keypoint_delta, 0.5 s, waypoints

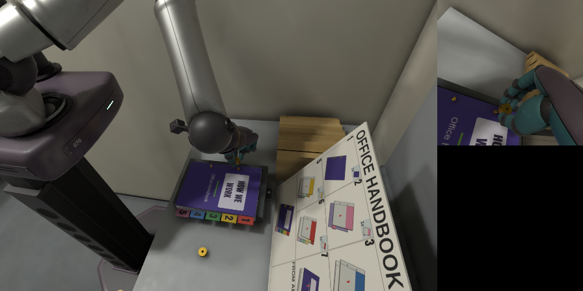R -17 488 409, 0 100 0, 43 0 90, 11, tips 15 29 125, 24 55 126, 6 56 126, -10 42 56, -22 41 51. Base. Camera 586, -10 72 68, 99 13 0

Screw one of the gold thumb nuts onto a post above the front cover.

R503528503504501510495501489t501518495i498492497m499493496r500501499l501499500
